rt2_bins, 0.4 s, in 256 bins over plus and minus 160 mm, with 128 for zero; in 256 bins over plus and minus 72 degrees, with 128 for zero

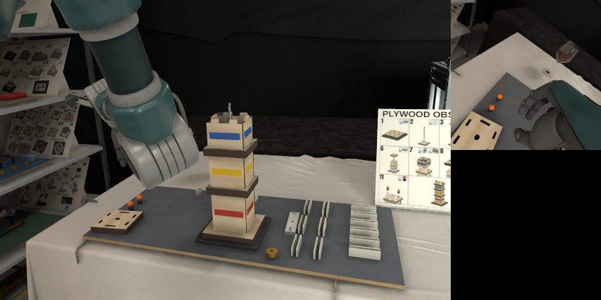R 523 115 209, 5 13 -99, 100 8 6, 20, tips 15 29 125, 24 65 126, 6 64 126, -10 40 66, -21 39 60. Base. Camera -260 -446 498, 90 33 -29, 33 -94 -5

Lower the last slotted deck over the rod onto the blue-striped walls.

0 121 153 63 136 128 129 201 128 128 128 128 128 128 128 128 128 128 128 128 128 128 128 128 128 128
